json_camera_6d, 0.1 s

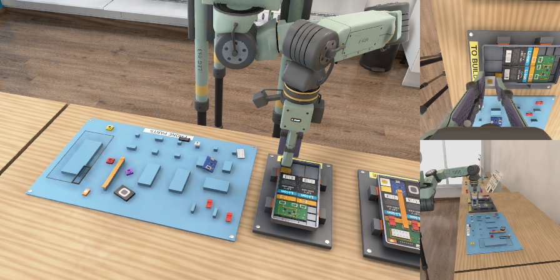R 165 28 743, 0 76 66, -26 63 -73, 21. Camera 1433, 0 -75 -66
{"arm": {"position": [0.165, 0.028, 0.743], "rotation": [0.967, 0.169, -0.191, -0.256, 0.633, -0.731], "gripper": 0.021}}

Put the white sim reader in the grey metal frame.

{"arm": {"position": [0.166, 0.033, 0.747], "rotation": [0.967, 0.166, -0.195, -0.256, 0.632, -0.731], "gripper": 0.019}}
